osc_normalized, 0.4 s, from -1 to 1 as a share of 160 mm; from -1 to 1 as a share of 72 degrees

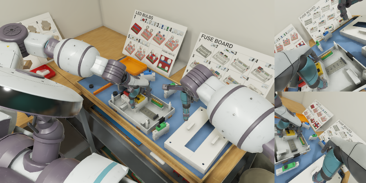R 625 -239 161, -1 0 -100, 97 25 -1, 60, tips 21 3 153, 21 112 154, 9 54 93. L 668 0 71, 0 2 -100, -94 34 0, 51, tips 21 -10 154, 21 -106 155, 9 -56 78. Camera -44 -398 824, 66 38 -65, 46 -89 -6

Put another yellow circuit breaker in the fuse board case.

[0.265, 0.046, -0.037, -0.003, 0.000, -0.308, -0.07, 0.000, -0.009, 0.000, 0.000, 0.009, 0.000, 0.000, 0.000, 0.000, -0.001, 0.001, -0.036, 0.000, 0.000, 0.000, 0.40, -0.006, 0.078, 0.010, -0.005, -0.075, 0.009, 0.000, 0.000, 0.000]
